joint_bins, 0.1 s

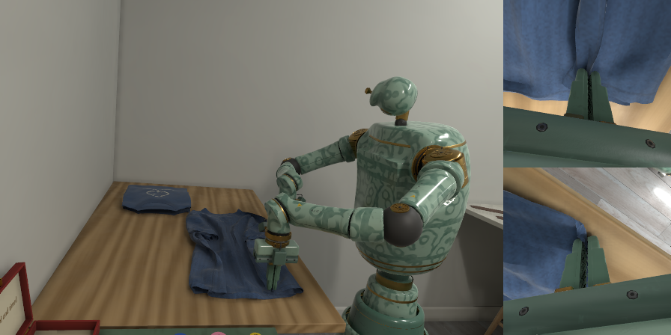R joints 67 31 -80 113 99 -117 72, 409 -112 814, 3 -4 -100, -71 70 -5, 4. L joints 75 42 -79 89 104 -101 -13, 526 241 820, 0 0 -100, -100 0 0, 2. Torso joints 288. Base. Camera 810 1163 1319, -20 -96 -19, -98 18 11

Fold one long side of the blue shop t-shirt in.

132 129 128 131 134 125 127 15 130 130 128 131 131 126 130 2 128 128 128 128
